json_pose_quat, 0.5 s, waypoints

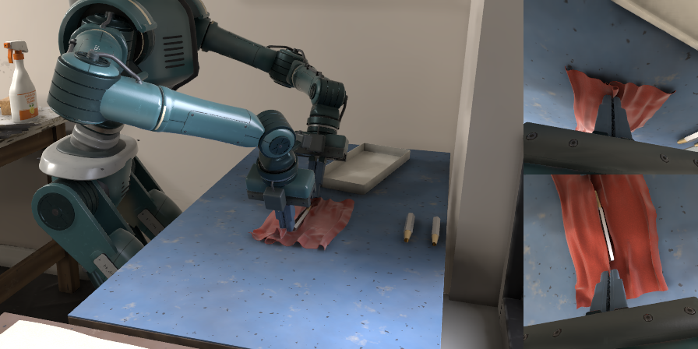R 398 -293 29, 9 41 -91, 98 -21 0, 2. L 434 -116 28, -9 -43 -90, 98 -19 -1, 2. Base. Camera 502 -1342 475, -13 94 -32, 99 15 1
{"right": {"position": [0.398, -0.293, 0.029], "rotation": [0.136, -0.759, -0.615, -0.167], "gripper": 0.002}, "left": {"position": [0.434, -0.116, 0.028], "rotation": [0.142, 0.750, 0.621, -0.176], "gripper": 0.002}, "base": [0.000, 0.000, 0.000]}

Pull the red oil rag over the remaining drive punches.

{"right": {"position": [0.398, -0.292, 0.029], "rotation": [0.138, -0.761, -0.611, -0.169], "gripper": 0.000}, "left": {"rotation": [0.140, 0.751, 0.620, -0.179], "gripper": 0.000}}
